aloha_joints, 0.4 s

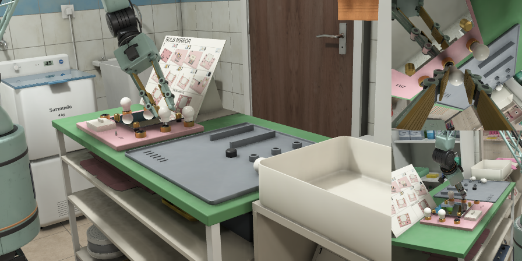R joints 4 27 141 -82 41 -152, 517 -251 93, 3 -65 -76, 70 -53 48, 36. Torso joints 51. Base. Camera -170 -1557 430, 50 82 -27, 84 -54 -7
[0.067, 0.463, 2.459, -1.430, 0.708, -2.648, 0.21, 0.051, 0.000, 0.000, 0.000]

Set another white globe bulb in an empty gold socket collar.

[0.067, 0.481, 2.463, -1.452, 0.707, -2.619, 0.16, 0.051, 0.000, 0.000, 0.000]
